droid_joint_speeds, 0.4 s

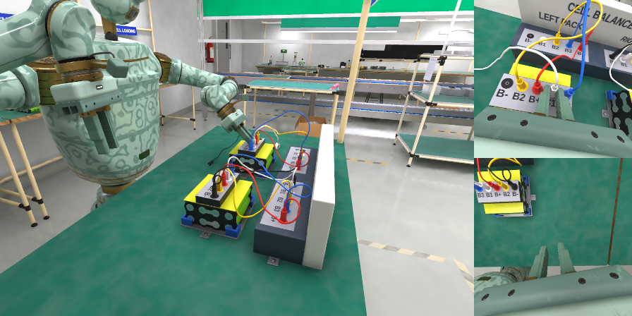R joints 85 82 -47 132 150 -133 89, 370 -348 252, 15 2 -99, 19 -98 1, 20. L joints 81 39 -85 126 63 -108 119, 530 128 117, 70 -1 -71, -1 -100 0, 13. Torso joints 266. Base. Camera 752 -695 431, -29 86 -41, 95 32 1

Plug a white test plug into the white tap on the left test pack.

[0.00, 0.00, 0.00, 0.00, 0.00, 0.00, 0.00, 0.82, 0.00, 0.00, 0.00, 0.00, -0.01, 0.00, 0.00, 0.79, 0.001, 0.000, 0.000, 0.000]
